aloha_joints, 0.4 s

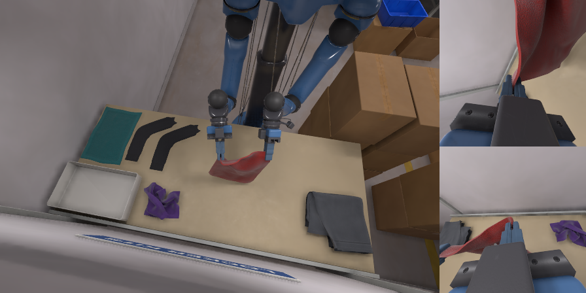R joints 10 20 131 16 -94 -6, 606 -244 422, 84 13 -53, 12 -99 -5, 4. L joints -40 28 115 -31 -100 -56, 574 -52 388, 75 3 -66, -64 -18 -74, 7. Torso joints 745. Base. Camera 909 -224 1186, -41 -3 -91, -9 100 0
[-0.699, 0.487, 1.999, -0.541, -1.753, -0.985, 0.07, 0.167, 0.341, 2.294, 0.271, -1.638, -0.100, 0.04, 0.745, 0.000, 0.000, 0.000]

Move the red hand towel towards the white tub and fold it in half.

[-0.779, 0.522, 1.999, -0.778, -1.785, -1.045, 0.05, 0.181, 0.354, 2.275, 0.307, -1.645, -0.117, 0.00, 0.745, 0.000, 0.000, 0.000]
